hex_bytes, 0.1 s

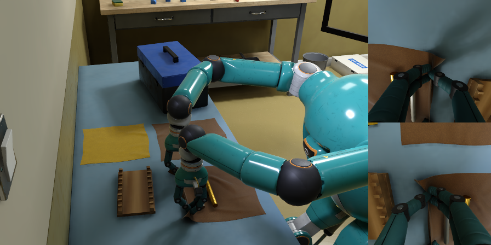R -20 763 983, -2 100 -1, 98 2 19, 0, tips 0 -6 146, 12 4 148, -12 5 148. L 14 763 816, -2 100 0, -98 -2 -19, 0, tips 0 6 146, 12 -5 147, -12 -5 147. Base. Camera 788, 0 51 86, 100 0 0

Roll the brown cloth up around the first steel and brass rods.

7FD8157DC8328187FCFFE8008008008008008008008008007FA7E37D97CA7FD818FFF800800800800800800800800800800800800
